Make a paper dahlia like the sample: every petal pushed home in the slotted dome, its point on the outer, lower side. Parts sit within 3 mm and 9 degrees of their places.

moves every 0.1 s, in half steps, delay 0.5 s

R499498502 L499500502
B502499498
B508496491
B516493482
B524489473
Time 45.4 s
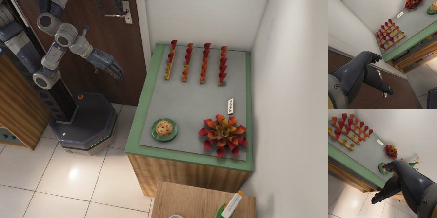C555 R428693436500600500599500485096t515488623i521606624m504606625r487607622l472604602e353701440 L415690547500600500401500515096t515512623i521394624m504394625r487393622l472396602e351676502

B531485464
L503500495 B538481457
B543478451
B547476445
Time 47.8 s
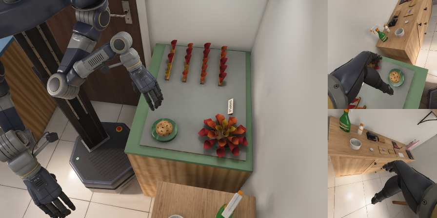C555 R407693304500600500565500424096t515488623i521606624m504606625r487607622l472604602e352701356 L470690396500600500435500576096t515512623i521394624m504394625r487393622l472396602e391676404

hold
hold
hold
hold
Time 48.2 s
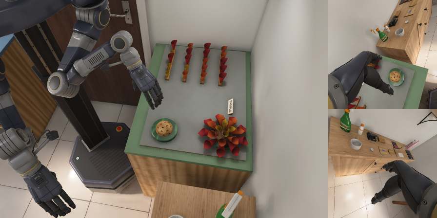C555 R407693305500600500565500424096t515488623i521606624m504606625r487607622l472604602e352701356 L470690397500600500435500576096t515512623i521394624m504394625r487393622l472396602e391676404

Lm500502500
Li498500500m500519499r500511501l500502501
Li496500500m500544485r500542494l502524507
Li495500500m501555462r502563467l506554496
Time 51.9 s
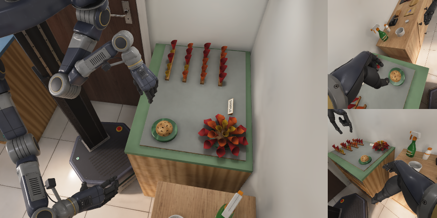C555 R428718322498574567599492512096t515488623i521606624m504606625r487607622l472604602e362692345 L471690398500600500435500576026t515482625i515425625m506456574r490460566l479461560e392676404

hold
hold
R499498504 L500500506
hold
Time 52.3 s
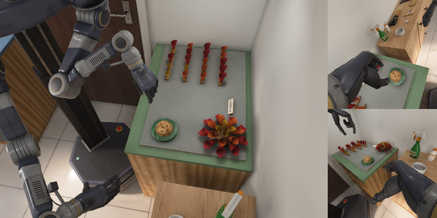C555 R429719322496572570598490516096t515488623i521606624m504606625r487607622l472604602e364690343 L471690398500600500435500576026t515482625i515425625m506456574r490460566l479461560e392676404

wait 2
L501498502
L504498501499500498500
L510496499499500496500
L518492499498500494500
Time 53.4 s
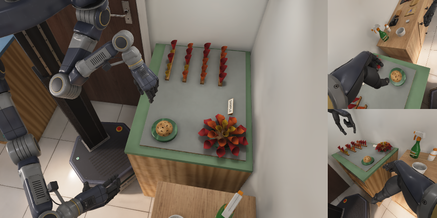C555 R429719323496572570598490516096t515488623i521606624m504606625r487607622l472604602e363691344 L472690398502600500435501576026t515482625i515425625m506456574r490460566l479461560e394676403

L556476502497502482500e549512491
L563474504497502480500e556514493
L568472507498502478500e560516499
L569470511500502477500e561516503
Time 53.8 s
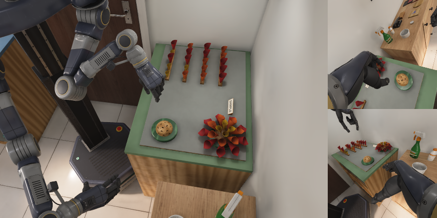C555 R429719323496572569598490516096t515488623i521606624m504606625r487607622l472604602e363691344 L480687397509600497436508576026t515482625i515425625m506456574r490460566l479461560e401678401

L572470514502502477500e564516508
L573470520504502474500e565516512
L575470526506502474500e569518517
L574472530506502476500e571520525
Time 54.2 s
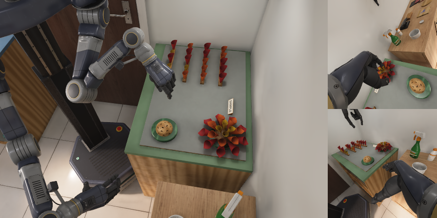C555 R429719323496572569598490516096t515488623i521606624m504606625r487607622l472604602e363691344 L492682397522598495438518576026t515482625i515425625m506456574r490460566l479461560e410680399

L575474534507502478500e570520531
L572478539508504477500e568520538
L569484544511504479500e563520543
L567488549513502480500e561520550
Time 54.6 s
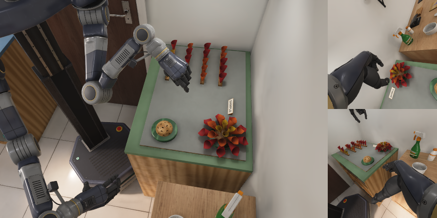C555 R429719323496572569598490516096t515488623i521606624m504606625r487607622l472604602e363691344 L511674400541591497444528578026t515482625i515425625m506456574r490460566l479461560e429684402

L564492554514502482500e556520556
L561500558512504484500e551518559
L557506559513504486500e543518563
L554510556515506488500e540516566
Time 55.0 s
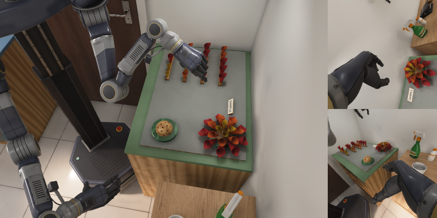C555 R429719323496572569598490516096t515488623i521606624m504606625r487607622l472604602e363691344 L527669407554584501450531581026t515482625i515425625m506456574r490460566l479461560e441687407

L551518551520512489500e534514567
L548524547520516491500e528512567
L542532549519516493500e522512569
L536538550519516495500e516512568
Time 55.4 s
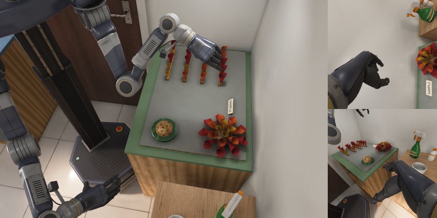C555 R429719323496572569598490516096t515488623i521606624m504606625r487607622l472604602e363691344 L542667418565576508456529585026t515482625i515425625m506456574r490460566l479461560e454691419

L530544552517516495500e509512566
L524548554515514496500e502510564
L519552557514514498500e497510561
L513556557510512499500e492508558
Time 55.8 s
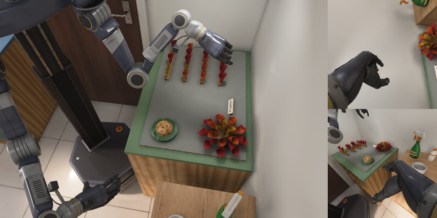C555 R429719323496572569598490516096t515488623i521606624m504606625r487607622l472604602e363691344 L554671430571569513465519592026t515482625i515425625m506456574r490460566l479461560e461694434

L507558556508512500500e488508555
L502556555507510502500e487506551
L498556556505508503500e485506545
L493554553502506501500e482506540
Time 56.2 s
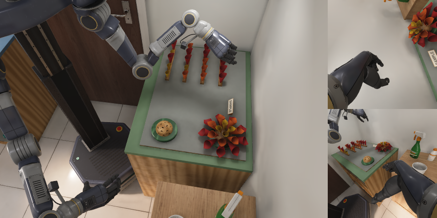C555 R430719323496572569598490516096t515488623i521606624m504606625r487607622l472604602e363691344 L562681441575565514476507597026t515482625i515425625m506456574r490460566l479461560e464697448

L490552550501504502500e481506536
L487548547501504502500e481504532
L486544543e482504527
L485540539499502502500e483504523
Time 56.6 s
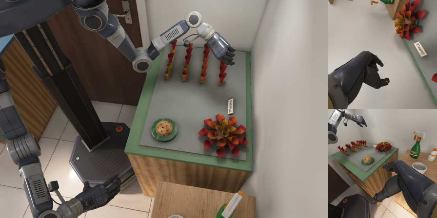C555 R430719323496572569598490516096t515488623i521606624m504606625r487607622l472604602e363691344 L564695455576564511486499599026t515482625i515425625m506456574r490460566l479461560e460699463

L486536533e485502521
L487532528e486502516
L488526524498500501500e487502514
L489520520e490502511
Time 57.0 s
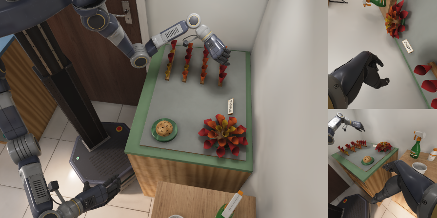C555 R430719323496572569598490516096t515488623i521606624m504606625r487607622l472604602e363691344 L563707466575565509489498599026t515482625i515425625m506456574r490460566l479461560e456700470

L490512515e494502508
L492508510
hold
hold
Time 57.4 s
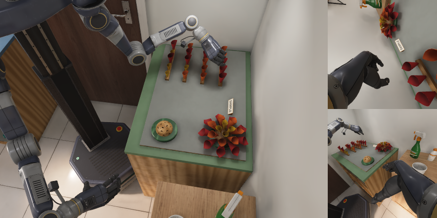C555 R430719323496572569598490516096t515488623i521606624m504606625r487607622l472604602e363691344 L560715473574566508490499599026t515482625i515425625m506456574r490460566l479461560e452701474

L498498501
hold
hold
hold
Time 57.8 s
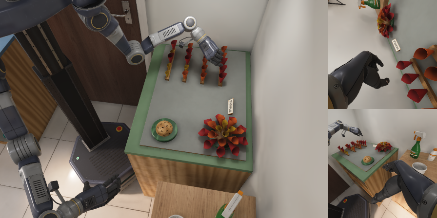C555 R430719323496572569598490516096t515488623i521606624m504606625r487607622l472604602e364691343 L559718476574566508490499600026t515482625i515425625m506456574r490460566l479461560e451701475

hold
L496496499
L495496497
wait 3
L496506499499502502500
L495516495
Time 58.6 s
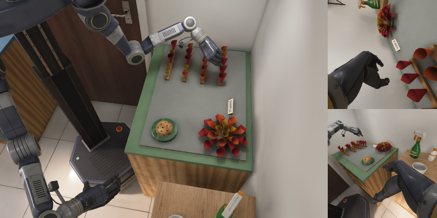C555 R430719323496572569598490516096t515488623i521606624m504606625r487607622l472604602e364691343 L559718475574566508490499600026t515482625i515425625m506456574r490460566l479461560e451701475

L493538489500502500500
L492560484500502500500
L494572485500502500500
L497570488
L502558493
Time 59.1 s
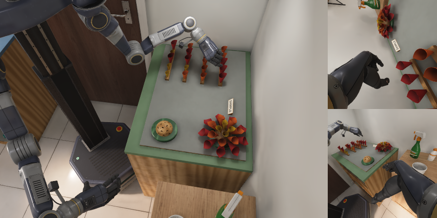C555 R430719323496572569598490516096t515488623i521606624m504606625r487607622l472604602e364691343 L558719475574567507491500600026t515482625i515425625m506456574r490460566l479461560e451701475

L510544497
L517532502
L517526502
L515520500
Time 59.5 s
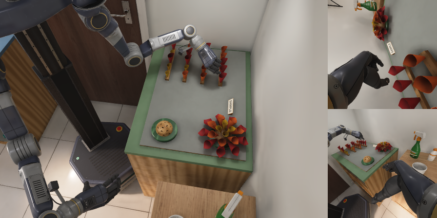C555 R430719323496572569598490516096t515488623i521606624m504606625r487607622l472604602e364691343 L558731472574567506492500600026t515482625i515425625m506456574r490460566l479461560e449703473

L511514501
L505508503
L502504501
hold
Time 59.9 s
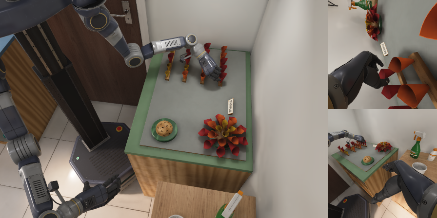C555 R430719323496572569598490516096t515488623i521606624m504606625r487607622l472604602e363691344 L560742471574567506492500600026t515482625i515425625m506456574r490460566l479461560e450702472

hold
hold
L499496498t500490500i500508500
L503494497t500486500i500512500
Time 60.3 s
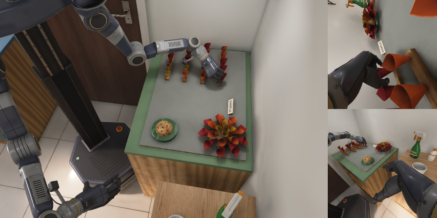C555 R430719323496572569598490516096t515488623i521606624m504606625r487607622l472604602e363691344 L563746472574567506492500600026t515482625i515425625m506456574r490460566l479461560e454701473

L504494499t500487500i500512500
Lt500498499i500502499
Lt501496498i501505498m500500499r500500499l500500499
Lt501491497i501509497m500500497r500500497l501500497
Li501508498
